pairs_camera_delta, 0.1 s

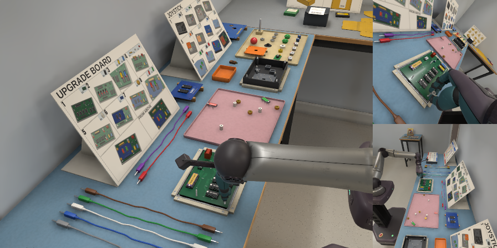R 95 170 875, 3 82 57, 13 -57 81, 3, tips 15 37 124, 24 55 126, 7 56 125, -10 43 56, -22 42 51. Base. Camera 693, -3 -82 -57

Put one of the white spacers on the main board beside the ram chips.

position x=+0 y=+2 z=+2 grip=-3 thumb thumb_x=+0 thumb_y=+8 thumb_z=-3 index index_x=-1 index_y=-5 index_z=-2 middle middle_x=+0 middle_y=-3 middle_z=-1 ring ring_x=+0 ring_y=+0 ring_z=+0 little little_x=+0 little_y=+0 little_z=+0 | base forward=+0 left=+0 turn_left=+0.0
